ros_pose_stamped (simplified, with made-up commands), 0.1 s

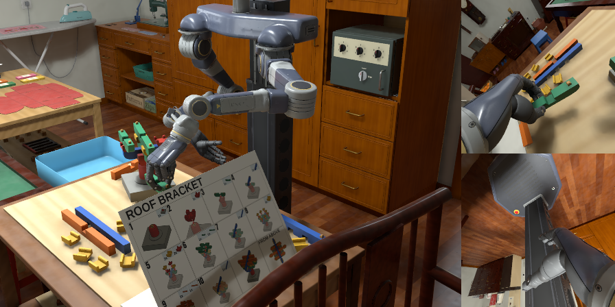R 85 -81 763, -42 90 -13, -31 -27 -91, 96, tips 15 -12 123, 21 106 124, 4 106 125, -13 107 122, -28 104 102. L 621 287 946, 0 0 -100, -99 14 0, 15, tips 15 -33 123, 23 -62 125, 7 -62 124, -9 -41 57, -21 -40 52. Base. Camera 1363 1392 1606, -62 -68 -40, -73 68 -3
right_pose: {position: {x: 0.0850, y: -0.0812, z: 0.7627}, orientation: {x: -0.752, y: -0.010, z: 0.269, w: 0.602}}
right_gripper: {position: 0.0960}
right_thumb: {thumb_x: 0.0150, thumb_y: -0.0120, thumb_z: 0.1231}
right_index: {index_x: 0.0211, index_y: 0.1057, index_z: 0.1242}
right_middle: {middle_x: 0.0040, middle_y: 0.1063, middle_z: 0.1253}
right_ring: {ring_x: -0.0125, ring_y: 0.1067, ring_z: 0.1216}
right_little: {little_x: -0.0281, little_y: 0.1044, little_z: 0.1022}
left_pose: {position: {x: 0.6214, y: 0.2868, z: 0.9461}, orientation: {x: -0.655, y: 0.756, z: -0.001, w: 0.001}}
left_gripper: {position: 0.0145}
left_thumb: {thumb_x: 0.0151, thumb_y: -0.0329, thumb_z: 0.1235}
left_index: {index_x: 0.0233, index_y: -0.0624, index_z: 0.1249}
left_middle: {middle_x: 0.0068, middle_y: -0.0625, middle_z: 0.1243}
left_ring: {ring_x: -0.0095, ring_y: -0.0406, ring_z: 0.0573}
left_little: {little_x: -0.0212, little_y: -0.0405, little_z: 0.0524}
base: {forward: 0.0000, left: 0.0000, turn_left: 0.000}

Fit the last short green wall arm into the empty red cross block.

right_pose: {position: {x: 0.0849, y: -0.0812, z: 0.7630}, orientation: {x: -0.752, y: -0.010, z: 0.269, w: 0.602}}
right_thumb: {thumb_x: 0.0149, thumb_y: -0.0120, thumb_z: 0.1231}
left_pose: {position: {x: 0.6214, y: 0.2858, z: 0.9926}, orientation: {x: -0.656, y: 0.755, z: 0.000, w: -0.001}}
left_gripper: {position: 0.0002}
left_thumb: {thumb_x: 0.0172, thumb_y: -0.0546, thumb_z: 0.1153}
left_index: {index_x: 0.0216, index_y: -0.0512, index_z: 0.1211}
left_middle: {middle_x: 0.0060, middle_y: -0.0521, middle_z: 0.1199}
left_ring: {ring_x: -0.0100, ring_y: -0.0411, ring_z: 0.0567}
left_little: {little_x: -0.0210, little_y: -0.0410, little_z: 0.0519}
